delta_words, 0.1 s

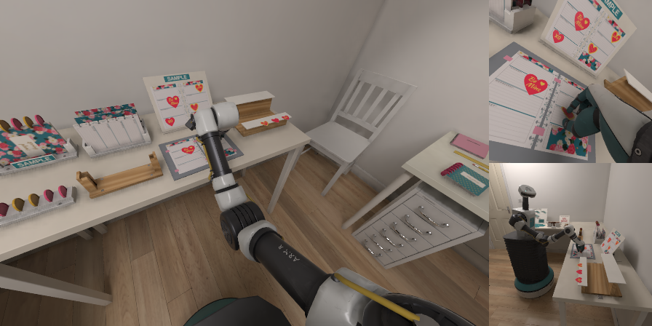R -85 460 537, 1 100 -2, -39 2 92, 4, tips 15 33 124, 16 62 125, 6 44 73, -10 40 66, -21 39 59. Base. Head -26 34. Camera 1262, 7 71 70, 100 -9 0

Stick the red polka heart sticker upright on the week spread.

R down 2 near 1 close 4t501502499i500498499m500500498r500500498l501500500 B500500500 E501500
